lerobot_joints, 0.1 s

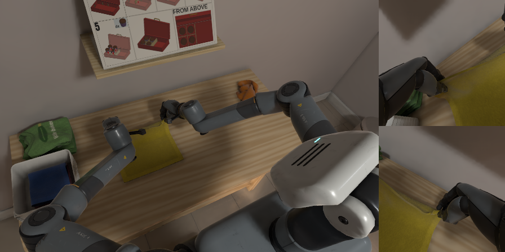R joints 73 44 -107 86 19 -35 115, 673 -67 861, 12 20 -97, 99 -3 12, 0, tips 13 40 122, 24 54 125, 6 58 125, -13 50 121. L joints 52 49 -78 89 20 -48 80, 674 147 863, 12 0 -99, -99 1 -12, 0, tips 16 -37 125, 24 -52 125, 6 -52 125, -13 -48 121. Torso joints 707. Base. Camera 66 227 1757, 48 -34 -81, -46 -88 10
{"right_j1.pos": 73.0, "right_j2.pos": 44.0, "right_j3.pos": -106.6, "right_j4.pos": 85.6, "right_j5.pos": 19.3, "right_j6.pos": -34.6, "right_j7.pos": 115.3, "right_grip.pos": 0, "right_thumb_x.pos": 13.4, "right_thumb_y.pos": 39.8, "right_thumb_z.pos": 122.5, "right_index_x.pos": 24.1, "right_index_y.pos": 54.4, "right_index_z.pos": 124.6, "right_middle_x.pos": 5.6, "right_middle_y.pos": 57.9, "right_middle_z.pos": 125.2, "right_ring_x.pos": -12.8, "right_ring_y.pos": 49.8, "right_ring_z.pos": 121.1, "left_j1.pos": 52.1, "left_j2.pos": 48.5, "left_j3.pos": -77.8, "left_j4.pos": 88.7, "left_j5.pos": 20.3, "left_j6.pos": -48.2, "left_j7.pos": 80.3, "left_grip.pos": 0, "left_thumb_x.pos": 16.2, "left_thumb_y.pos": -37.3, "left_thumb_z.pos": 124.5, "left_index_x.pos": 23.9, "left_index_y.pos": -52.0, "left_index_z.pos": 125.4, "left_middle_x.pos": 5.6, "left_middle_y.pos": -51.9, "left_middle_z.pos": 125.4, "left_ring_x.pos": -12.6, "left_ring_y.pos": -47.9, "left_ring_z.pos": 121.3, "t1.pos": 707.5, "forward.pos": 0.0, "left.pos": 0.0, "turn_left.pos": 0.0}

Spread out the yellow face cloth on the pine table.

{"right_j1.pos": 70.2, "right_j2.pos": 47.0, "right_j3.pos": -104.6, "right_j4.pos": 90.8, "right_j5.pos": 10.2, "right_j6.pos": -38.4, "right_j7.pos": 119.5, "right_grip.pos": 0, "right_thumb_x.pos": 21.5, "right_thumb_y.pos": 73.9, "right_thumb_z.pos": 104.4, "right_index_x.pos": 22.4, "right_index_y.pos": 34.7, "right_index_z.pos": 114.8, "right_middle_x.pos": 5.6, "right_middle_y.pos": 45.8, "right_middle_z.pos": 119.2, "right_ring_x.pos": -12.9, "right_ring_y.pos": 50.2, "right_ring_z.pos": 121.2, "left_j1.pos": 48.6, "left_j2.pos": 50.9, "left_j3.pos": -76.7, "left_j4.pos": 93.3, "left_j5.pos": 12.2, "left_j6.pos": -48.9, "left_j7.pos": 84.8, "left_grip.pos": 0, "left_thumb_x.pos": 22.5, "left_thumb_y.pos": -77.9, "left_thumb_z.pos": 102.8, "left_index_x.pos": 21.8, "left_index_y.pos": -28.0, "left_index_z.pos": 114.0, "left_middle_x.pos": 5.6, "left_middle_y.pos": -38.8, "left_middle_z.pos": 118.3, "left_ring_x.pos": -13.1, "left_ring_y.pos": -47.8, "left_ring_z.pos": 121.3, "t1.pos": 707.3, "forward.pos": 0.0, "left.pos": 0.0, "turn_left.pos": 0.0}
